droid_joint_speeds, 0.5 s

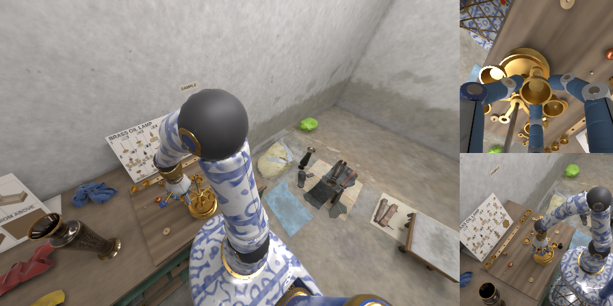R joints -8 10 7 134 -2 36 13, 366 76 197, 0 0 -100, 100 5 0, 34, tips 0 -26 146, 22 12 146, -21 12 146. Torso joints 584. Base. Camera 2 104 826, 53 -40 -75, -60 -80 0

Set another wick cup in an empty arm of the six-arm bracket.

[-0.03, 0.16, -0.02, 0.02, -0.05, -0.15, 0.05, 0.87, 0.000, 0.000, 0.000, 0.000, 0.000, 0.000, 0.000, 0.000, 0.000, 0.000, 0.000, 0.000, 0.000]
